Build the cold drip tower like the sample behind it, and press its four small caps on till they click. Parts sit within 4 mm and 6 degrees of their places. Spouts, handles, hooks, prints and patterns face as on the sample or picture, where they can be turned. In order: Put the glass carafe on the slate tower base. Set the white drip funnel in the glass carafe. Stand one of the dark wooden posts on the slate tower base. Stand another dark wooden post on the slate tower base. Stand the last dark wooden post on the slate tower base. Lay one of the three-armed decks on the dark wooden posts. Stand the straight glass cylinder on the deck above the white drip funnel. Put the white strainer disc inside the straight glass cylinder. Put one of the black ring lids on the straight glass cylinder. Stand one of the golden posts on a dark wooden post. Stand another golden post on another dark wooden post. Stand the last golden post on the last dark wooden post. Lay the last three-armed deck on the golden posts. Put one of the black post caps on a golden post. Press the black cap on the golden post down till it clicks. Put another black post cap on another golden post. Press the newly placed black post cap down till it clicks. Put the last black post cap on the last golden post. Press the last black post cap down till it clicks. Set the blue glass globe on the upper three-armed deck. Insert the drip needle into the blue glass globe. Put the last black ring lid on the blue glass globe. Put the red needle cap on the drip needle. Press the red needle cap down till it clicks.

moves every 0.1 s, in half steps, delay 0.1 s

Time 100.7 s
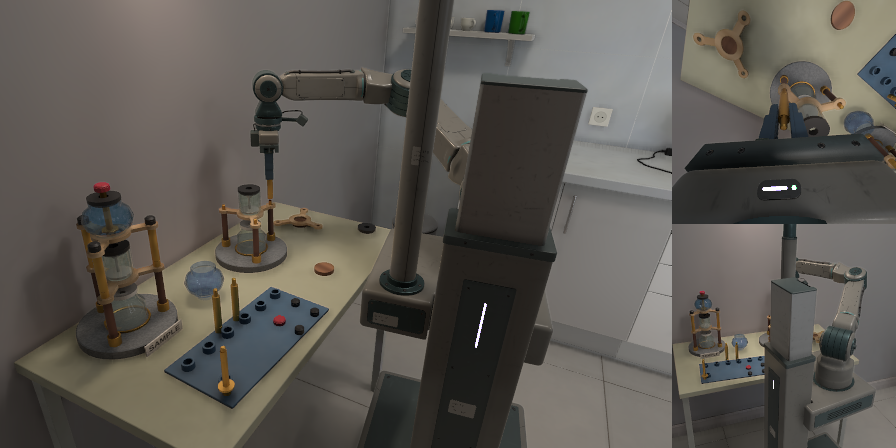C526 R462610531500600500518501402014e549552541

R502510500
R502512500
R500514500
R500516500
R502518500
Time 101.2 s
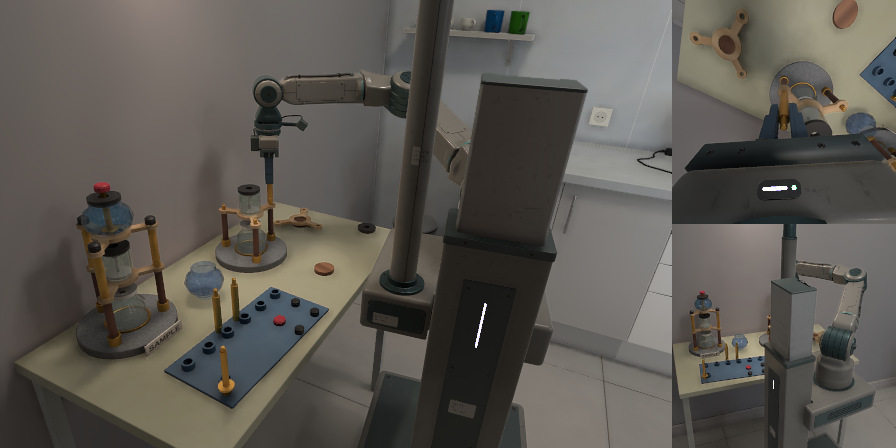C526 R462613531499600500518501402014e549554542

R502518500
R502514500
R500514500
hold
hold
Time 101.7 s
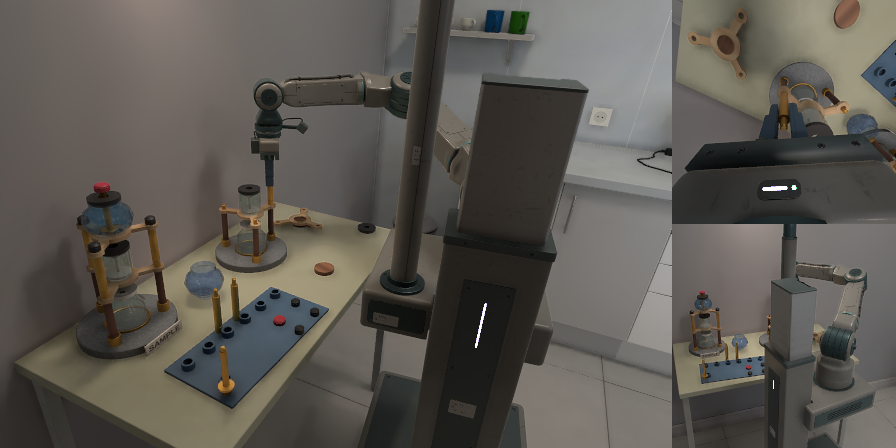C526 R462614531499600501518501402014e549554542

R500506500e500510504
R500502500500500500517
R500500500
hold
hold
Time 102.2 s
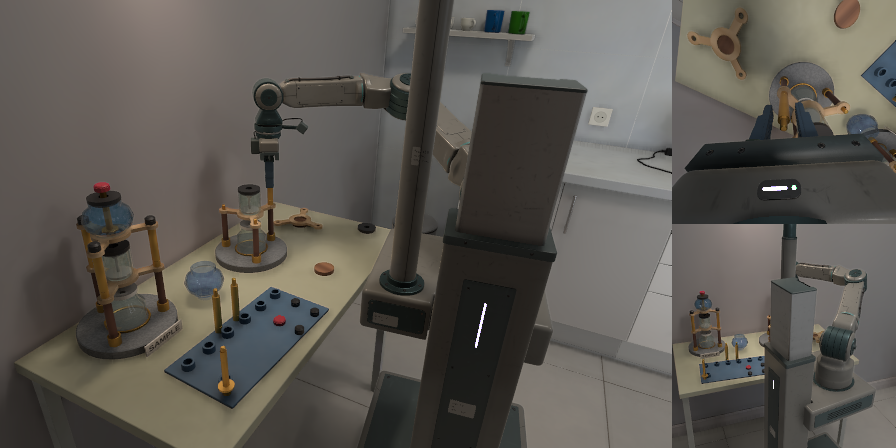C526 R462614531499600501518501402031e550554542

hold
hold
R500484500
R500468500
R502450500
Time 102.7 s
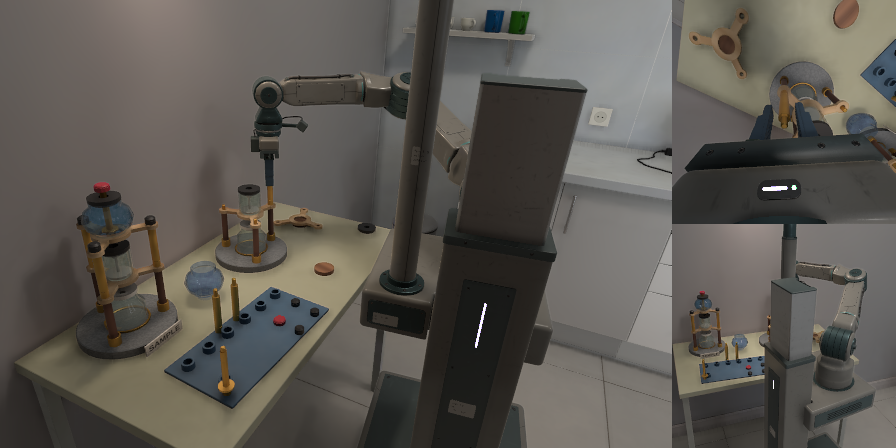C526 R462611531499600501518501402031e550553542

R502442498
R500436492e497476488
R499436480500498500506e495478486
R501460446e493478484
R503486412500498500500e489480483
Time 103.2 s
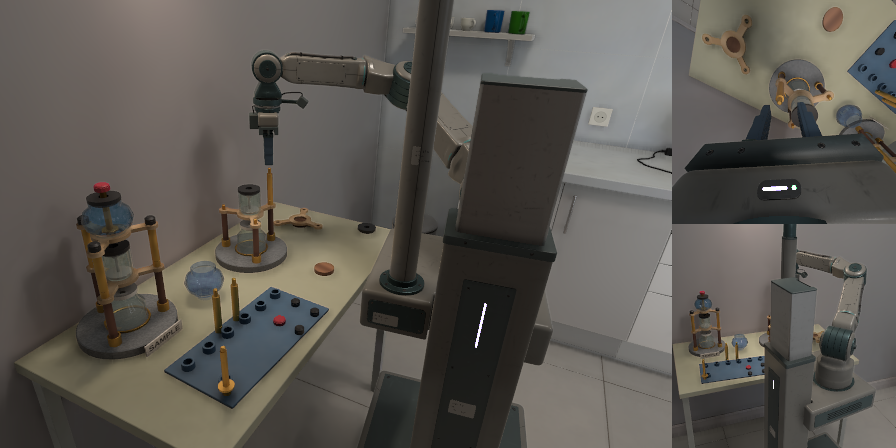C526 R462596526499600501519501402037e549546538

R501510396e483488485
R501524394500496500500e477494485
R503532394e473498483
R503536394e467500480
R501538396498496500500e461502478
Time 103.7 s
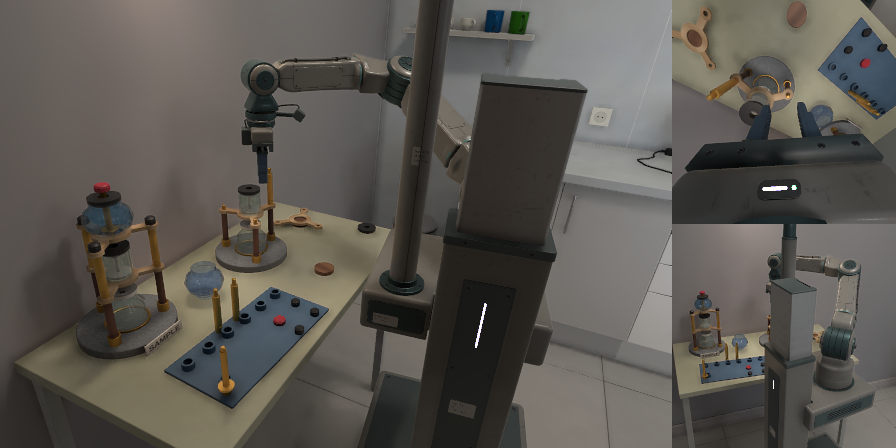C526 R462602497499600501521501402037e543544533

R499540396e455506474
R497542398e452508469
R495542398500498500500e448510465
R493542400500496500500e444514461
R491544399500496500500e442516457
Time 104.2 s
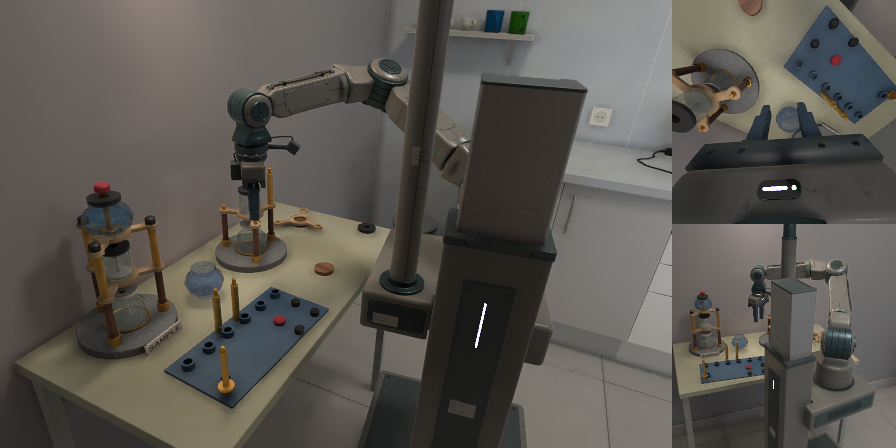C526 R461613469499600501524501403037e529546524

R487544399498496500500e440520451
R485546403e441522447
R482544419500498500500e446524451
R481538437e456524458
R486530463
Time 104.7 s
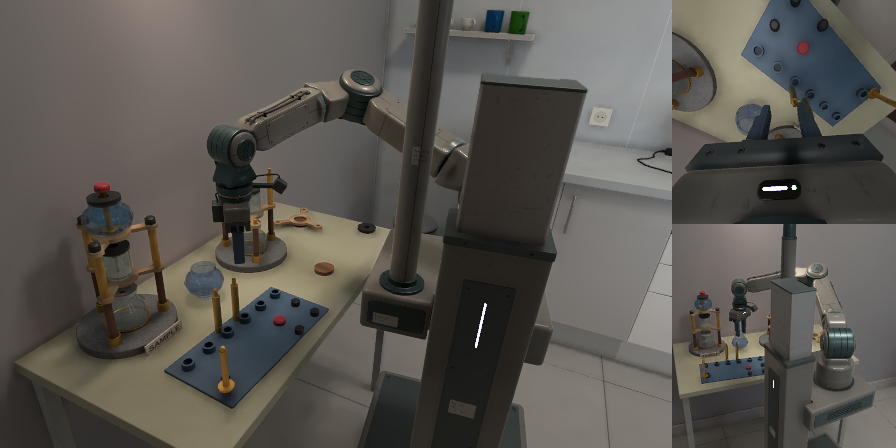C526 R457625446500600501526501403037e514552511

R493520484
R498510496
hold
hold
hold
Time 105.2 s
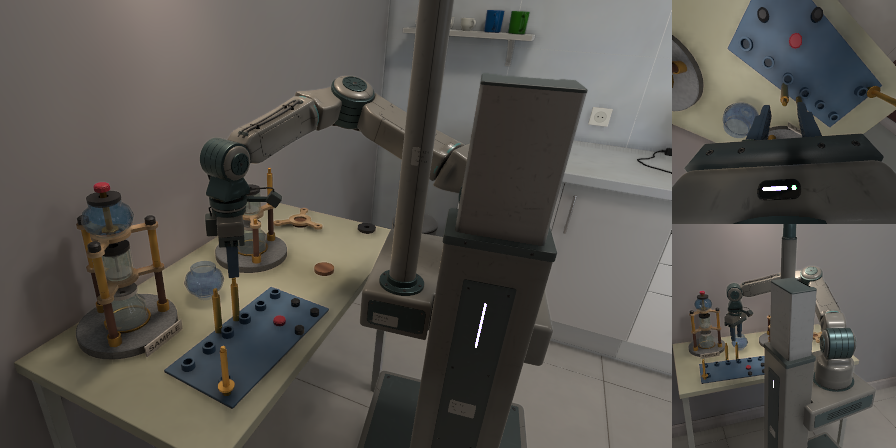C526 R456628444500600500526500403037e512553509

hold
R500510500
R500522500
R498540500
R498552500e488530501
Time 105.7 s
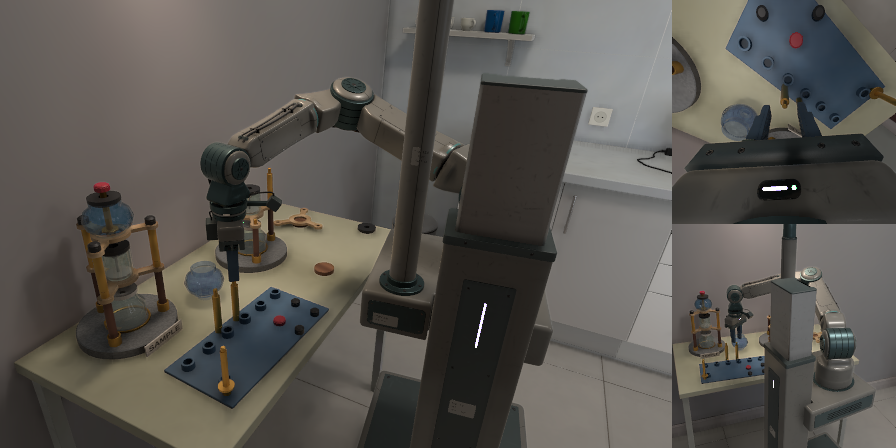C526 R455633444499600500526500403037e512555509

R500554498e490530503
R502548498e492524502
R502534500e494520502
R500520500e498510502
R500508500e500504502
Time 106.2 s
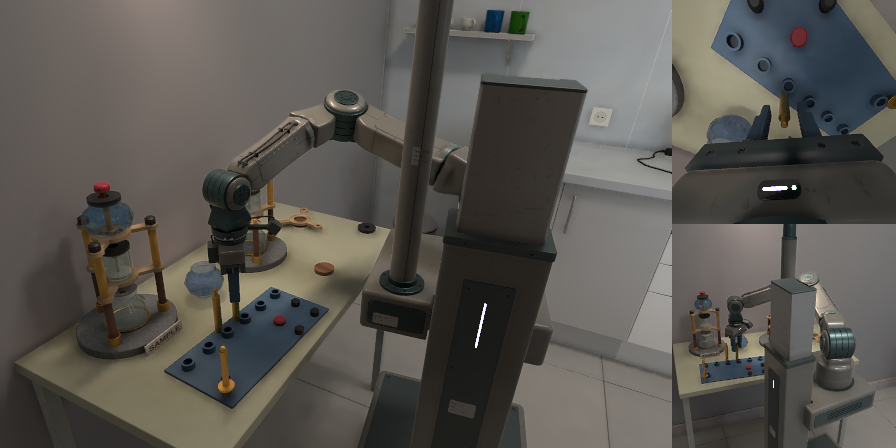C526 R455644444500600500526500403037e509562510

R500502500
hold
R500500500500500500463
hold
hold
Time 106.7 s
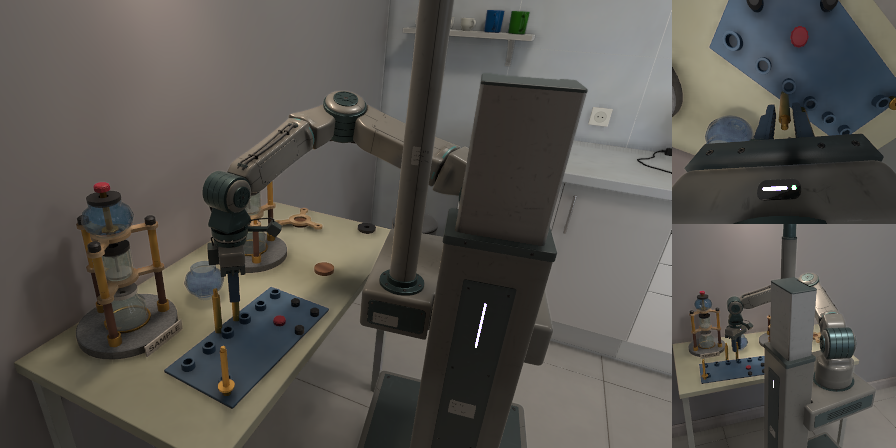C526 R455644444499600500526500403015e509562510

hold
hold
hold
R500486500
R502470502
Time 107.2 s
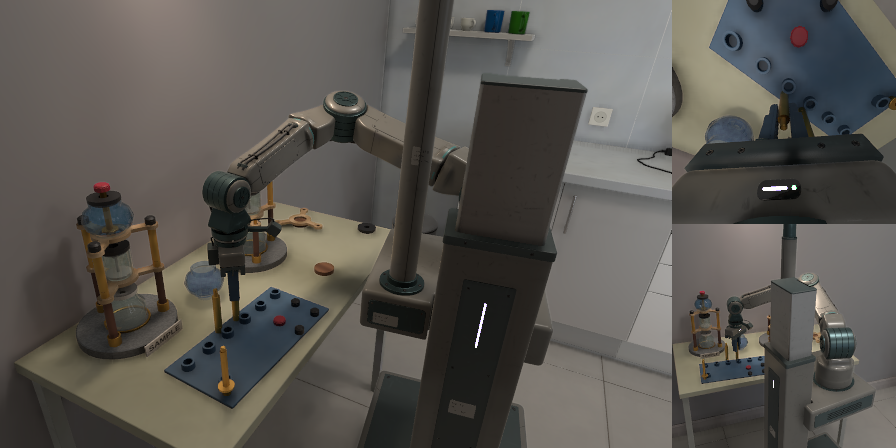C526 R455643444500600500526500403015e509561510

R504448506
R503430514e521464511
R502418532500502500500e531462522
R501418554500506500500e538462530
R496424570500506500500e542466534
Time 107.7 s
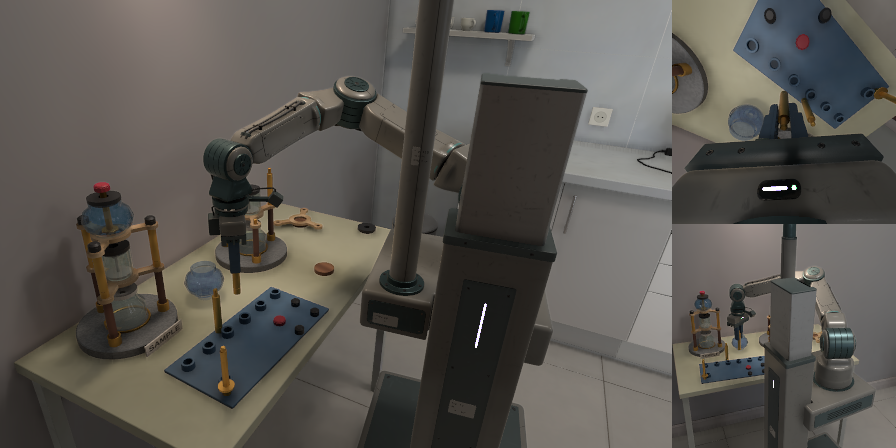C526 R456625451499600500524500403015e516552514

R490434580500506500500e540474532
R482446585500506500500e535482530
R477454589500506500500e529490526
R471460593500506500500e523494521
R469466595500506500500e517500517
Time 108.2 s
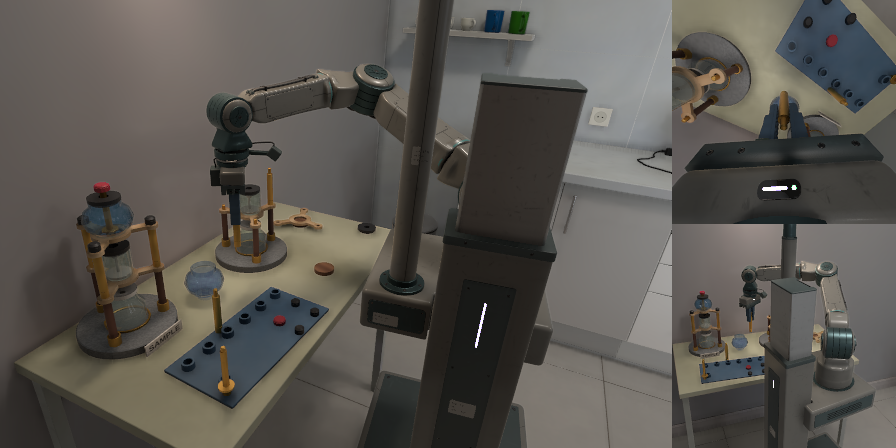C526 R451611474499600500519500402015e525548522

R465472594502506500500e511502513
R463478594502506500500e503510510
R463484596500506500500
R463490598500506500500
R461496596502506500500
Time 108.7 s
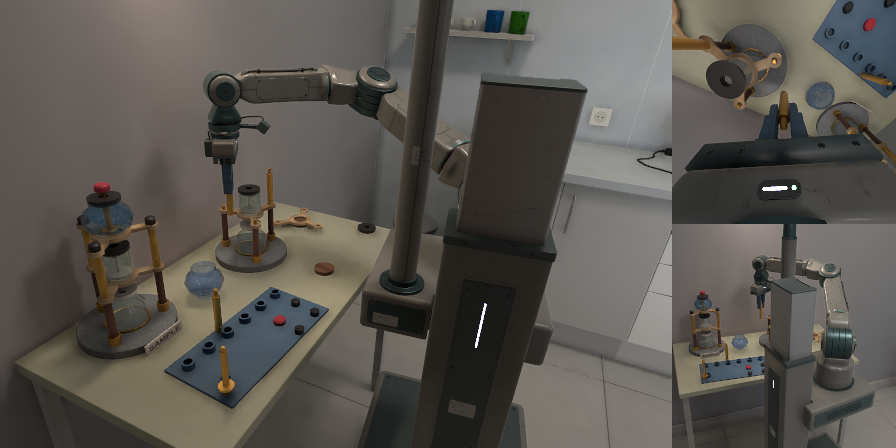C526 R441605500500600500513500401015e526550524

R461502592502506500500
R466508578e480526493
R473512561500504502500e482528497
R484514539
R493512520
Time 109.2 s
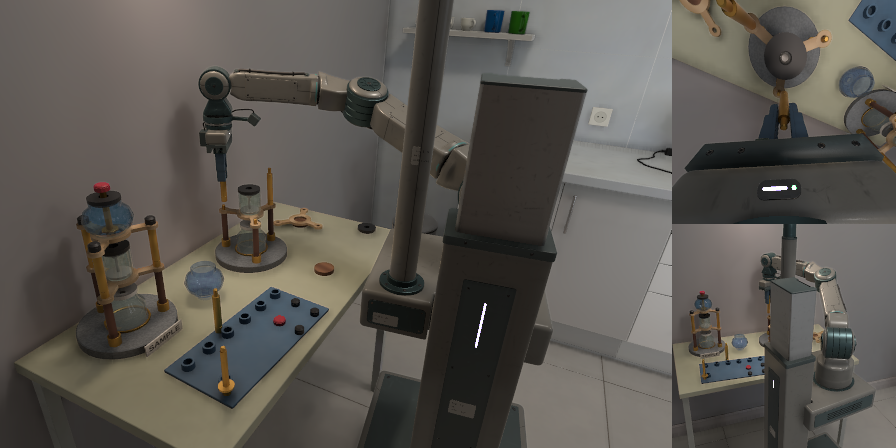C526 R434608519500600500509500400015e522556523

R498508506
hold
hold
hold
hold
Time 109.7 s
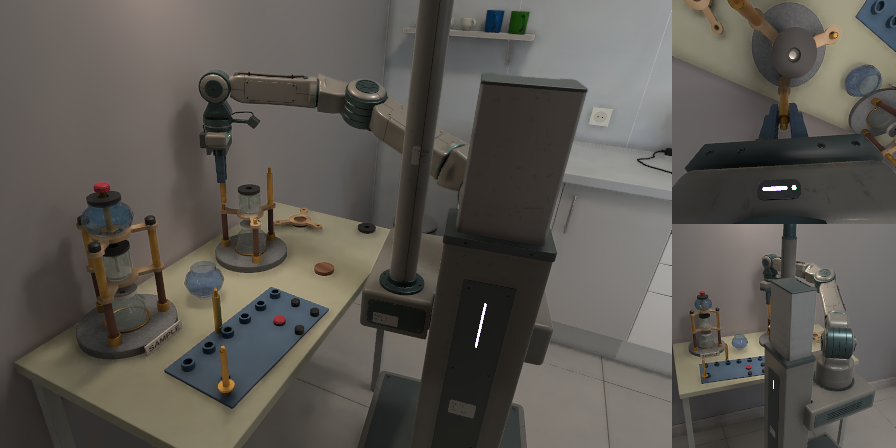C526 R433609520499600500509500400015e521557523

hold
hold
R500498498
hold
hold
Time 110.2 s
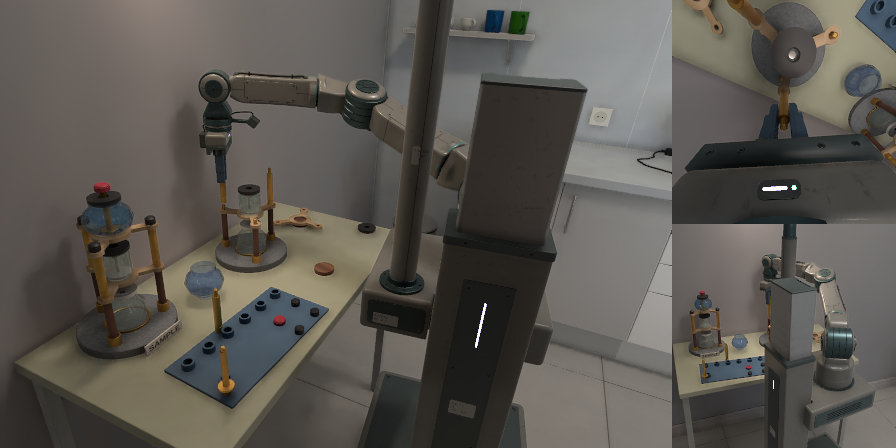C526 R433609520499600500509500400015e521557523

R500498500
hold
hold
R500502500
R500506502
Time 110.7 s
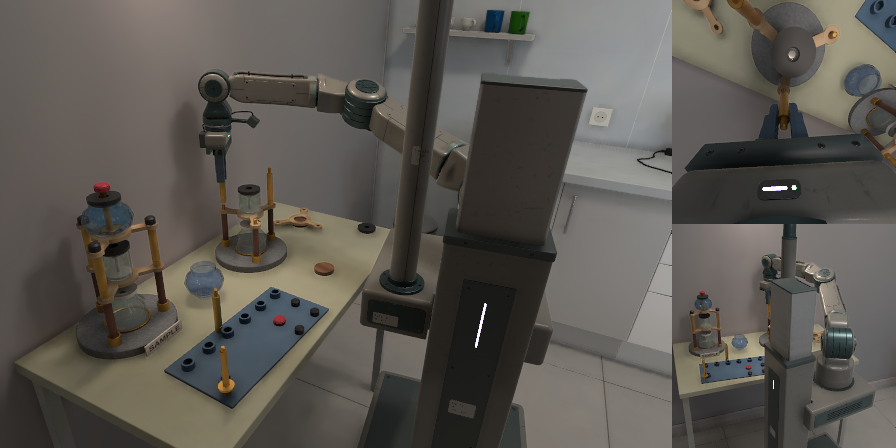C526 R433609520499600500509500400015e521557523

R500508502
R500508500
R500510498
R500510500
R500512500
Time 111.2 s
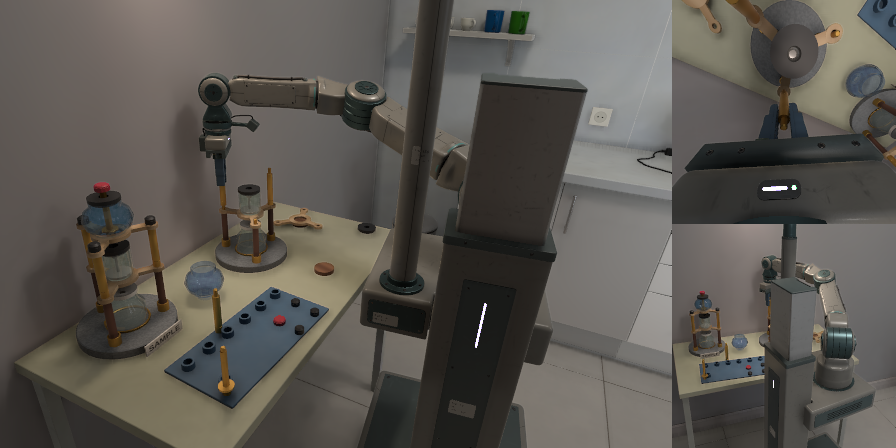C526 R433611520499600500509500400015e521558523

R500516500
R500520500
R500520500
R502514500
hold
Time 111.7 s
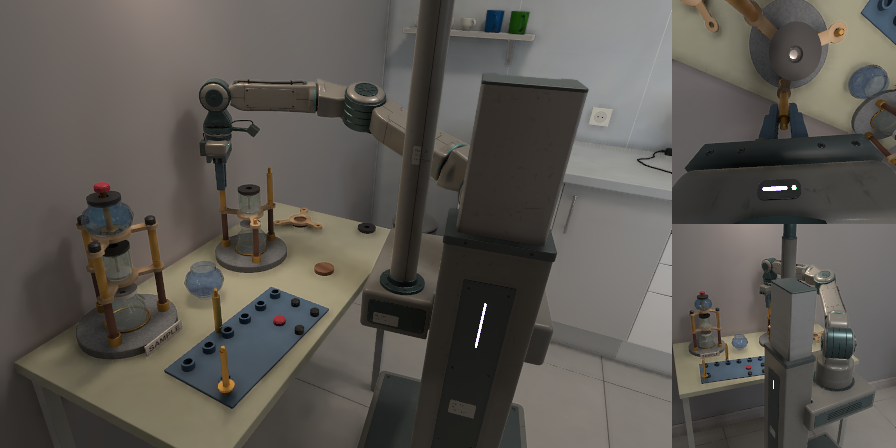C526 R433614520499600501509501400015e521559524

hold
R500506500
R500500500500500498517
hold
R502498500
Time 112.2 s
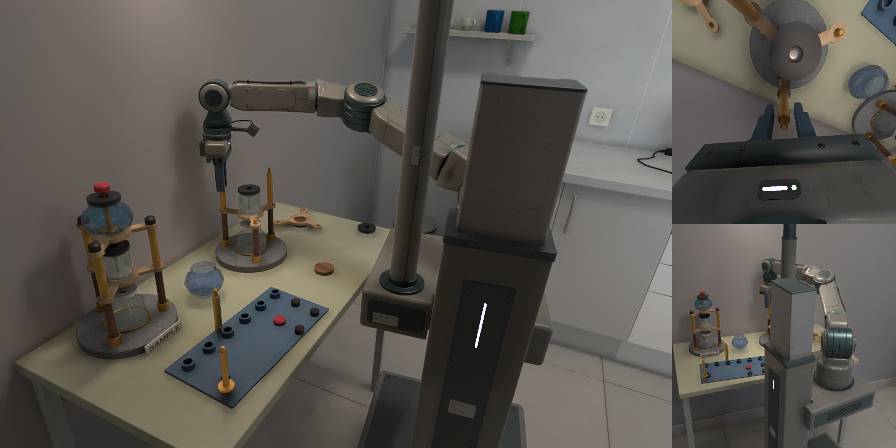C526 R433614520500600501509501400032e521559523

hold
hold
hold
R500484500
R500468500e498492494
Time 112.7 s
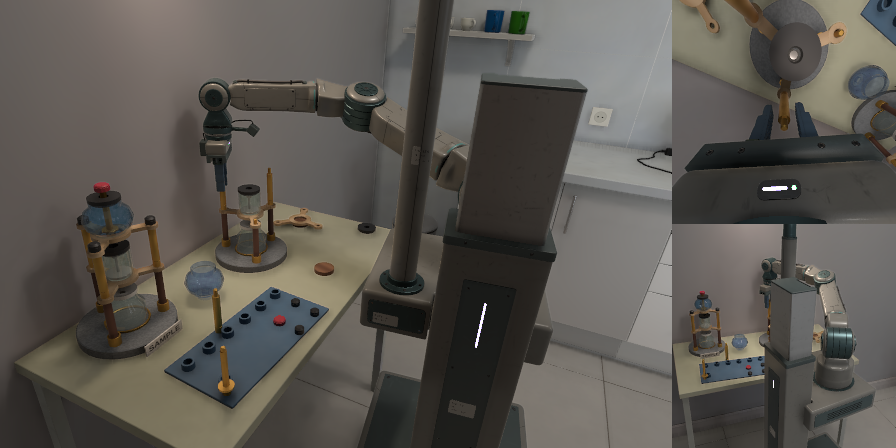C526 R433613520500600500509501400032e521558523

R500454498e499488490
R502448500
R504442496
R509446490
R520462459
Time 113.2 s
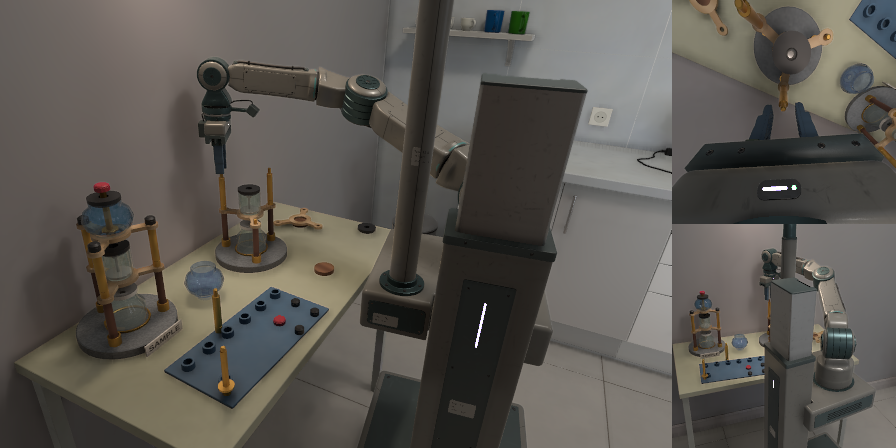C526 R434599519499600501509501400032e521552520

R532484426500500500506e525474511
R535504404e519480511
R531520397e512488505
R525530395e500492496
R524534393e491496489
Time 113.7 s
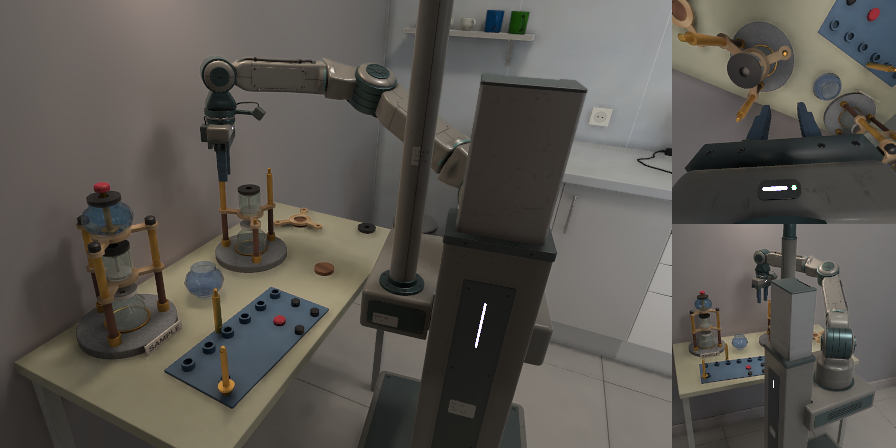C526 R441601495499600501509501400038e525547521

R520536393e485500483
R519538395e479504479
R517538395e473506473
R515538395e470506468
R515540397e466510464
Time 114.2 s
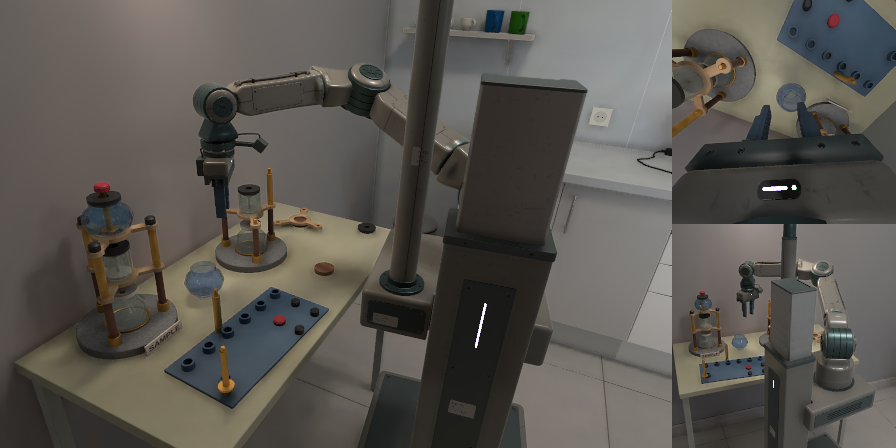C526 R446611466499600500509501400038e519548515

R513542397e462512458
R511544396e460514452
R509544398e461516450
R506544414e464520454
R504540432e470520460
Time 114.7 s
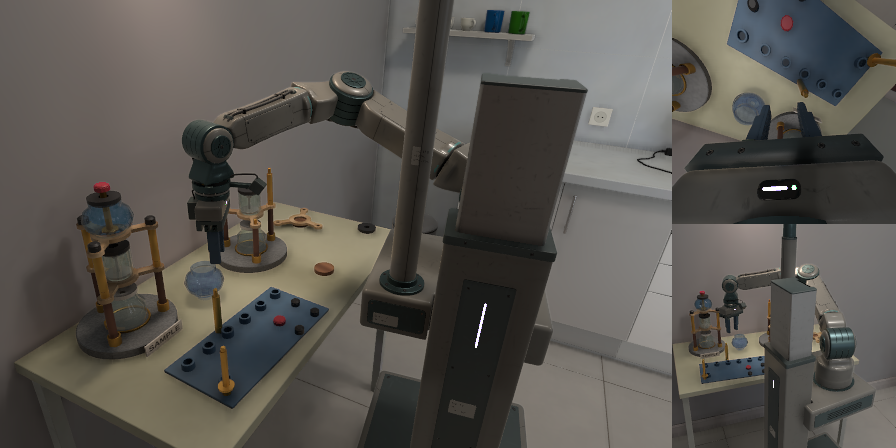C526 R448623439499600500510500400038e509552502

R502530458e481516475
R501522480e491512489
R500512496
hold
hold
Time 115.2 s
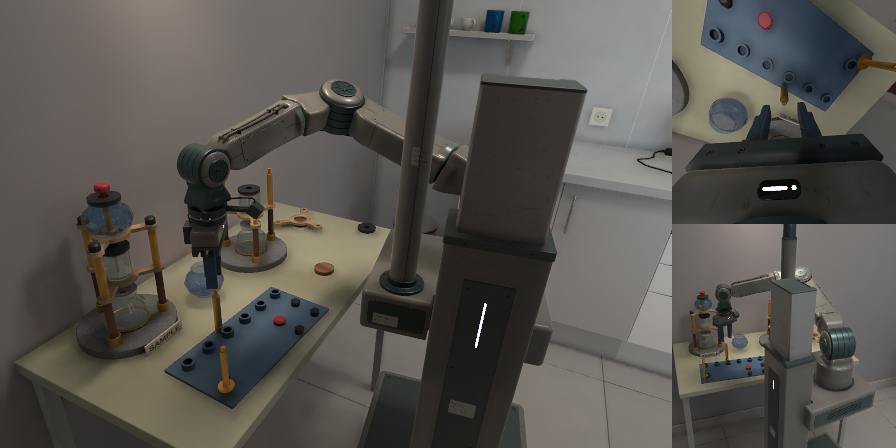C526 R449628434499600500509500400038e506555499

hold
hold
R500510500
R500522500
R500540498
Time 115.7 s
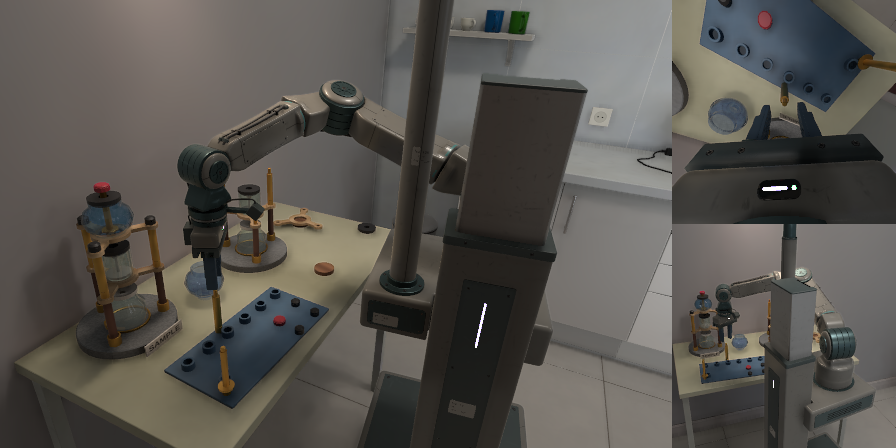C526 R448630434499600500510500400038e506555499

R500552500
R500554500e490532503
R500548502
R500534500
R500520498
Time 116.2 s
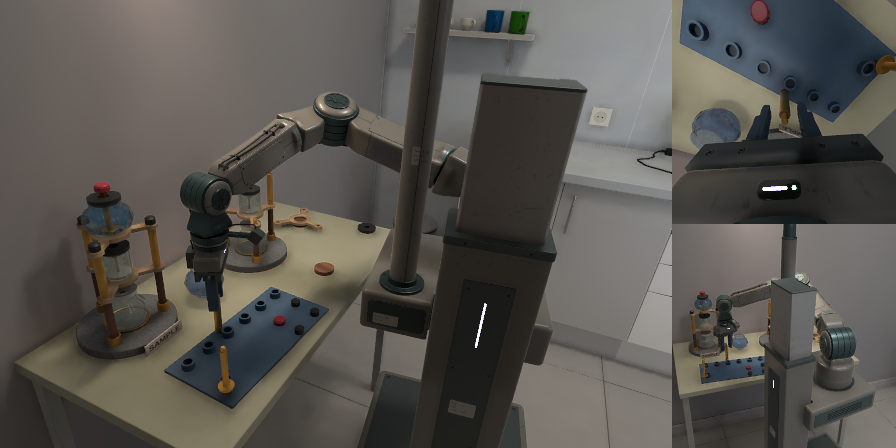C526 R448643434499600500510500400038e504562499

R502508500
hold
hold
R500500500500500500462
hold
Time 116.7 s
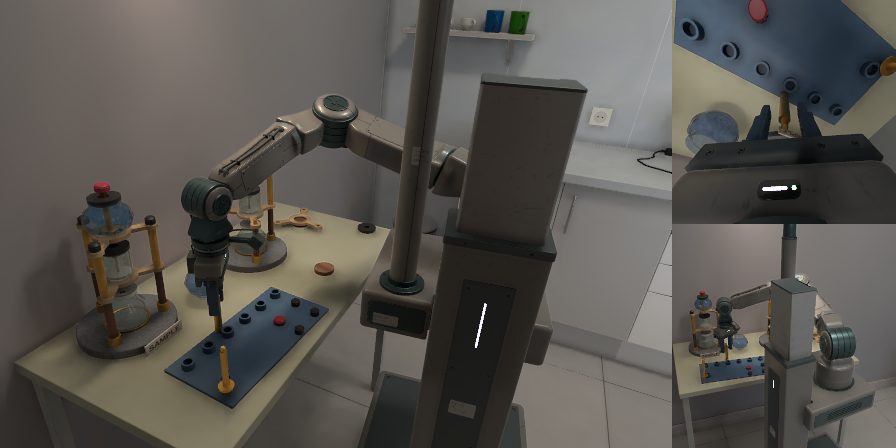C526 R449644434499600500510500400027e503562499

hold
hold
hold
hold
R500488500
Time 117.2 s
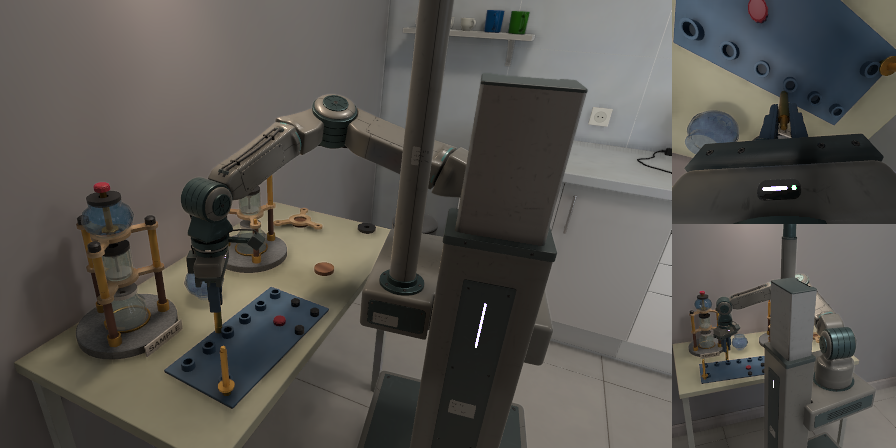C526 R449644434499600500510500400014e503562499

R500474500
R502458504
R501446510e513476511
R502434530e521470521
R507426550e532462534
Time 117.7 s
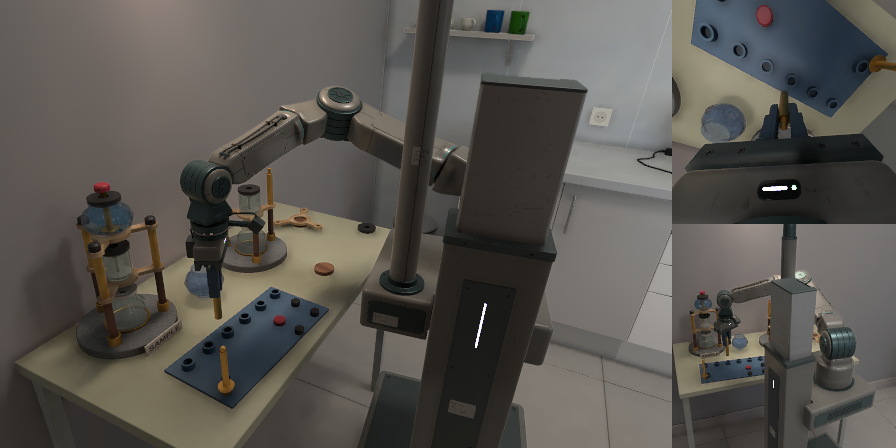C526 R449632437499600500510500400014e507556501

R510428571e542462546
R514436583e547466553
R515446589e551470555
R517450591e553474553
R517456595e553478551
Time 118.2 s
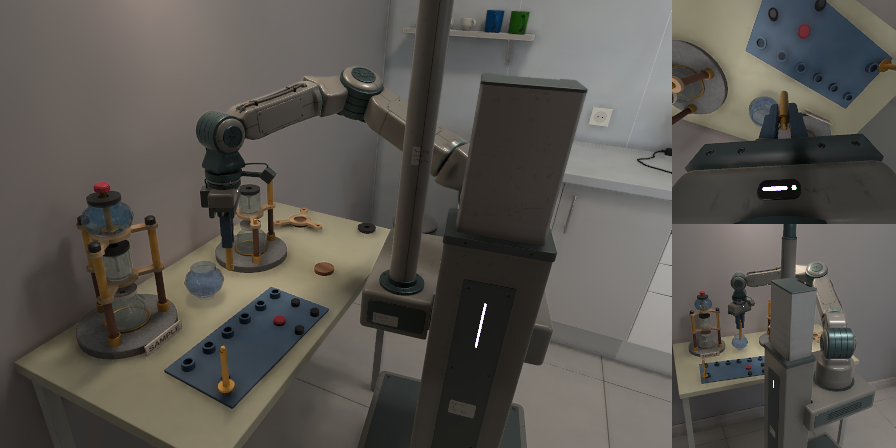C526 R452616458499600500510500400014e520547515

R517460597e556482549
R517462597e554486547
R515466599e554490543
R513472601e550494539
R511480601e546500536
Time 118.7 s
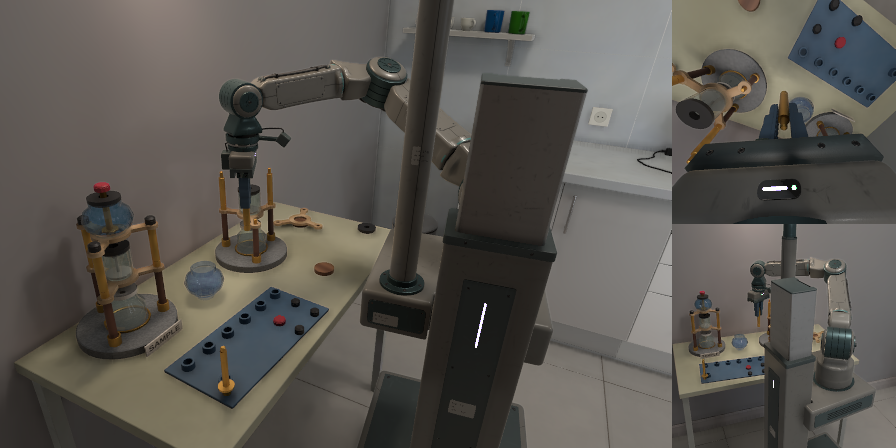C526 R457606485499600500509500400014e534544527

R506494586e533506530
R501508566e521510521
R498516538e509512513
R499516516
R500510504
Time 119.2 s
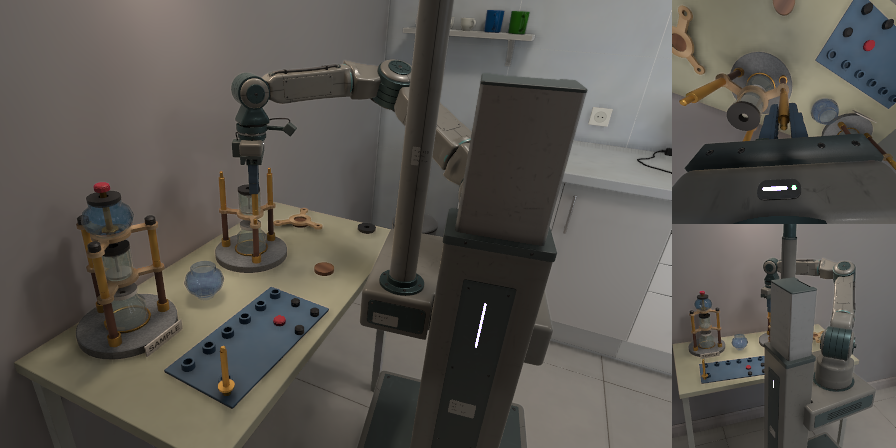C526 R457608500499600500509500400014e539547533

hold
hold
hold
hold
R498502500
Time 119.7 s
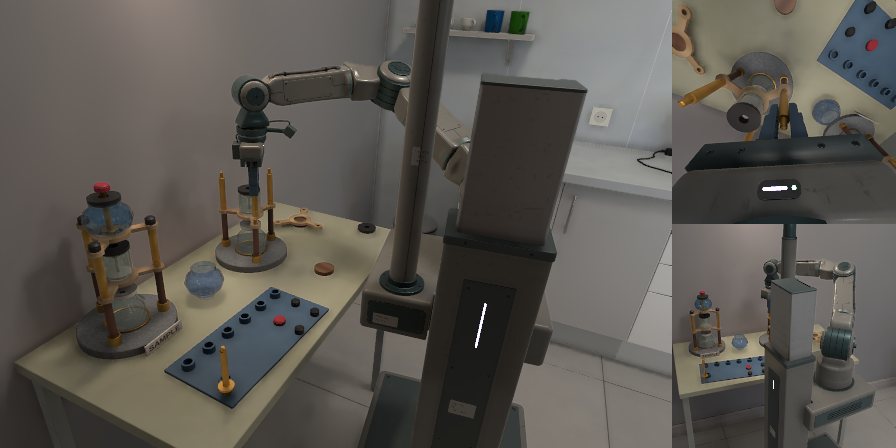C526 R457608500499600500509500400014e539547533

R498506500
R498508500
R500510498
R500510498
R500510500
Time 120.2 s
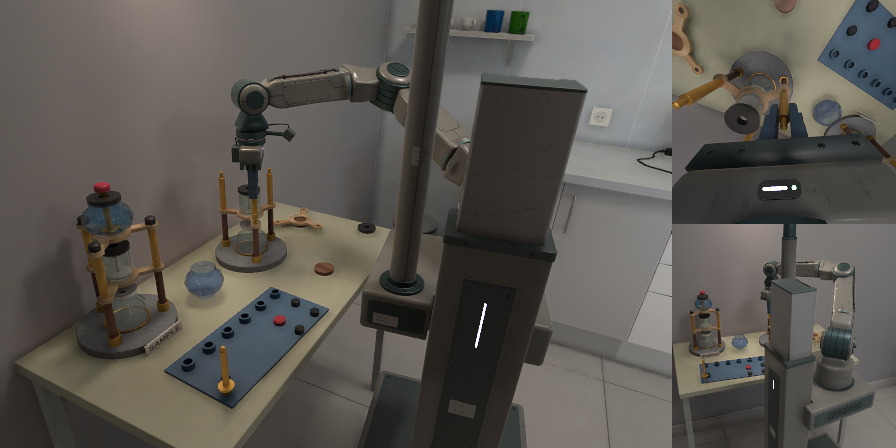C526 R457611500499600500509500400014e539548533

R500512500
R500516500
R500520500
R500520500
hold
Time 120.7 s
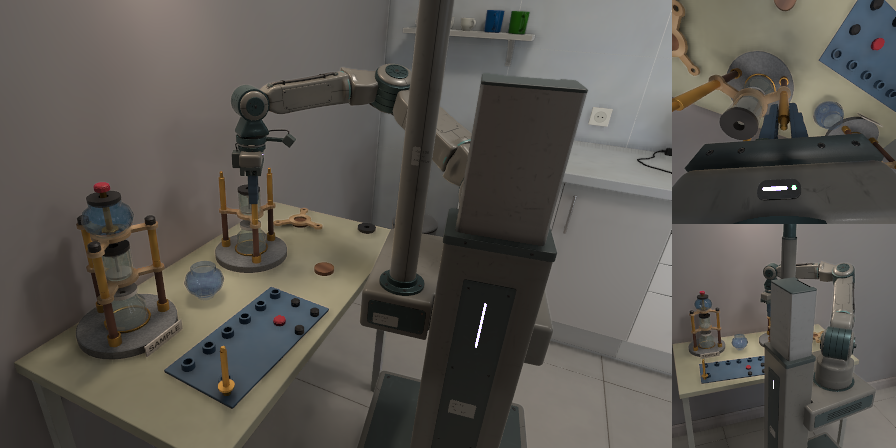C526 R457614500499600500510500400014e538548533

hold
hold
R500506502
R502500502500500500517e502504504
hold
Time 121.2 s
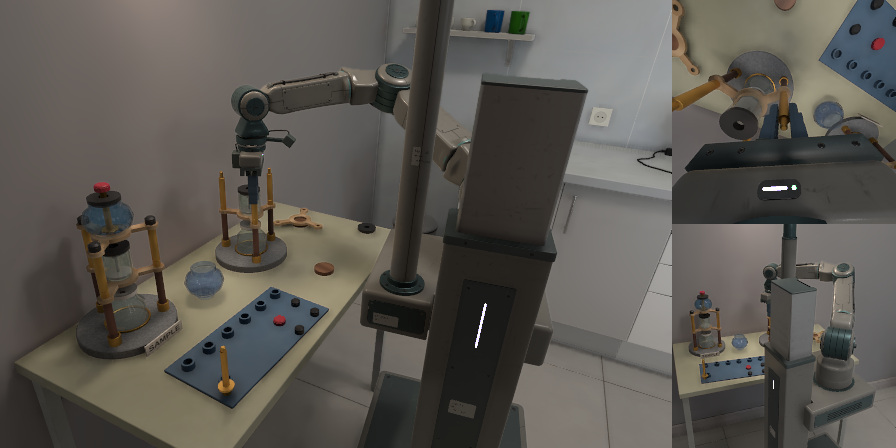C526 R457614500499600500510500400018e539549533

hold
R500498500
hold
hold
hold
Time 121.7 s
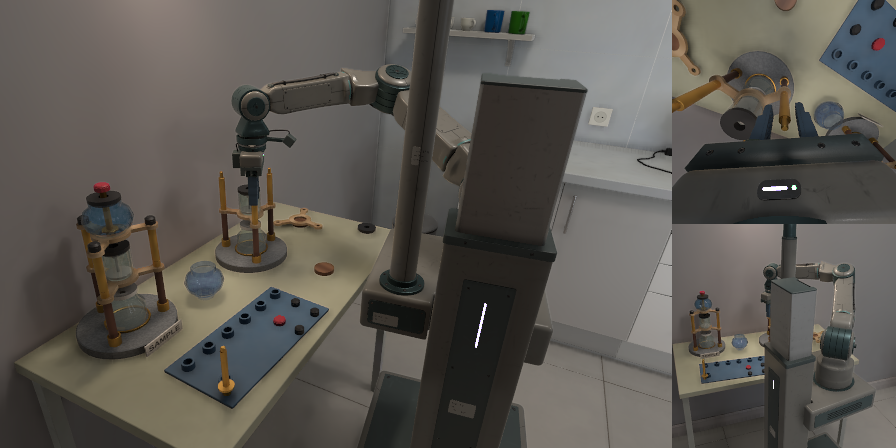C526 R457614500499600500510500400031e539549534

R500486500
R500472500
R500462498
R500456498
R500454500e502486492
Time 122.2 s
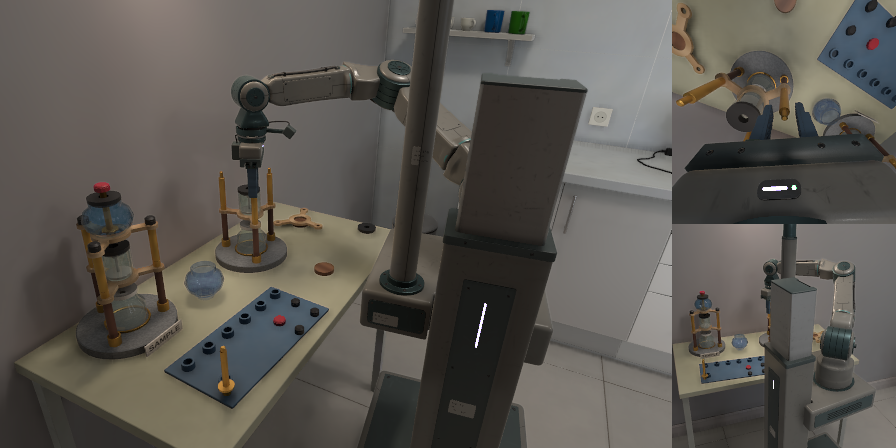C526 R457606500499600500510500400031e539545532

R504454502e504486494
R515454511500504500500e518480499
R531456524500506500540e534476508
R548480549500514500540e555484523
R558510571500520500540e566494533
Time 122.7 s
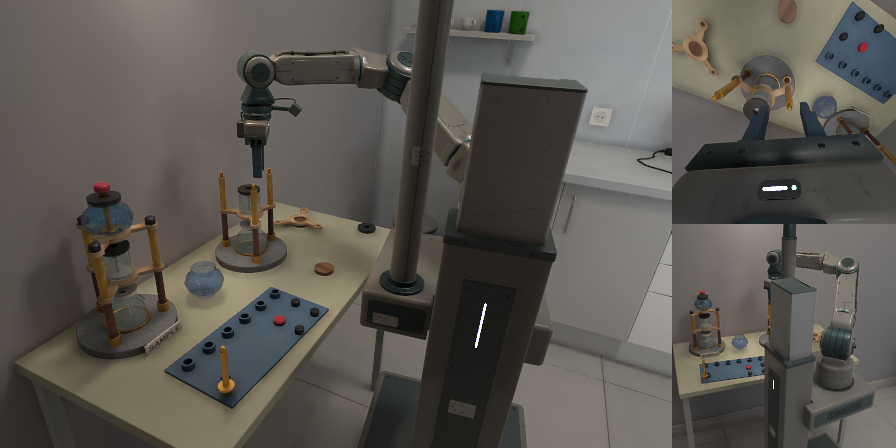C526 R463596505499600501504501400072e547540533

R558536581500524500519e570508538
R552548583500524500500e562516537
R544558582500524500500e552522533
R538562582500526500500e545524528
R532564582500526500500e537530526
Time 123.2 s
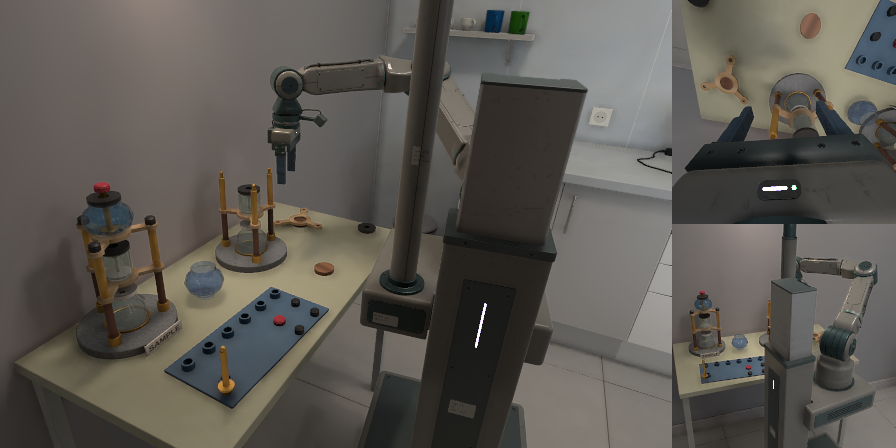C526 R476609528499600501481500402091e563545543

R526566581500524500500e531534526
R522570581500524500500e523536523
R518570581500524500500e517538521
R512572579500524500500e509542518
R506574578500524500500e501544516
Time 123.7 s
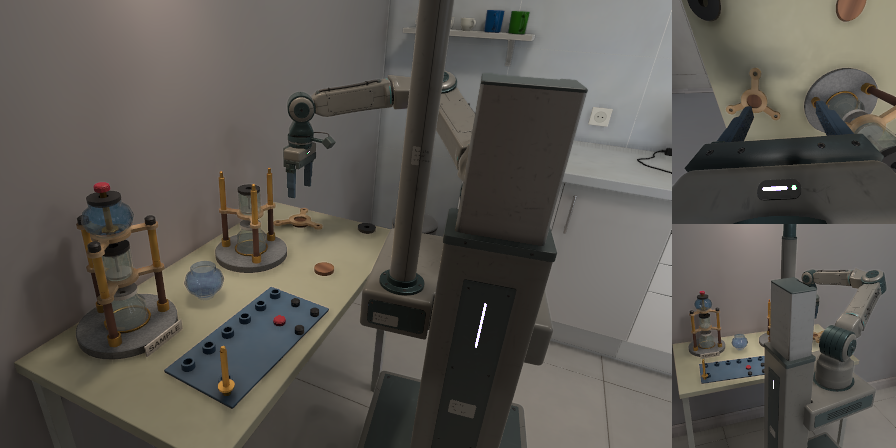C526 R482628549499600500460500408091e569555549

R500578576500526500500e493546514
R496578572502524500500e487552513
R493574556502520500500
R492562540502514500500
R493542522
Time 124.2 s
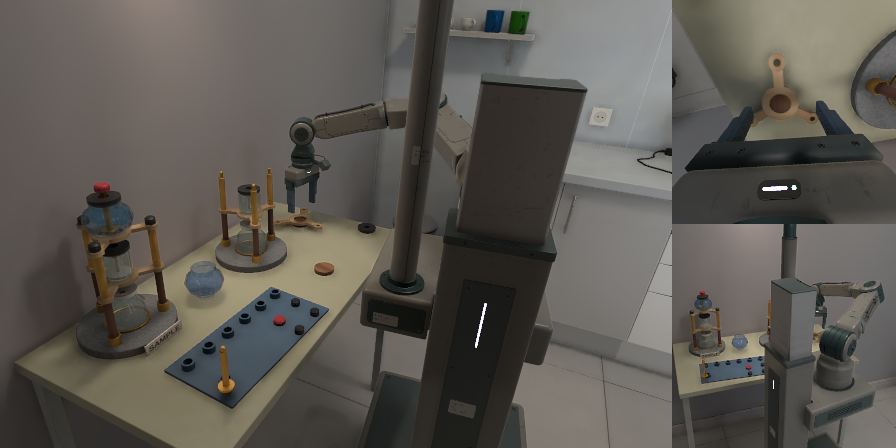C526 R481648566500600501443500418091e565567552

R497524510500502500500
R500512500
hold
hold
hold
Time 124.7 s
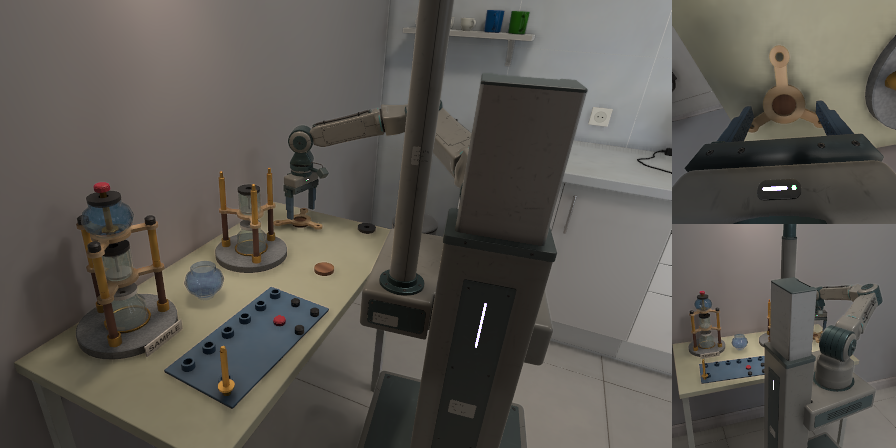C526 R481651567500600501442500419091e564569552

hold
R500506500
R500516500
R500524500
R500528500e498522504
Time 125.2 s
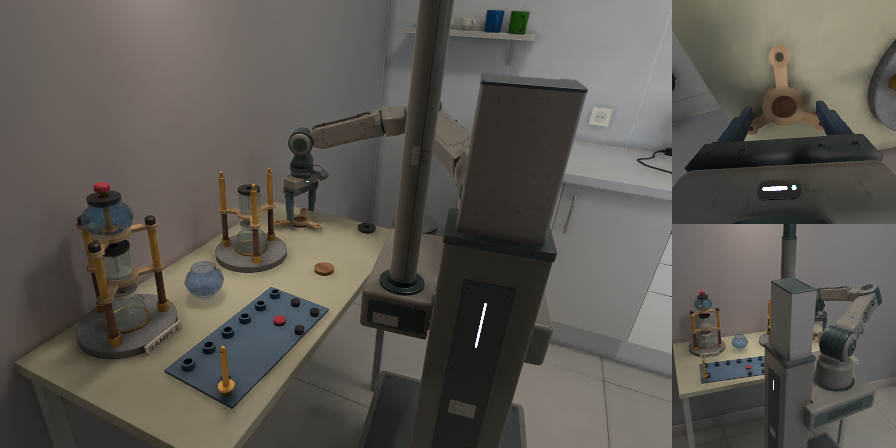C526 R481654567500600500442500418091e564571552

R500522500
R500516500
hold
hold
R502500500500500500468
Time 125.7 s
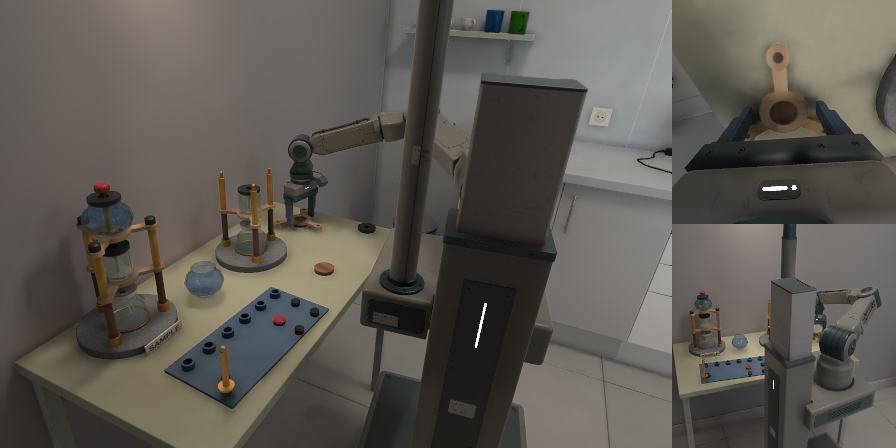C526 R481658567500600501442500418091e564573553

hold
hold
hold
hold
hold
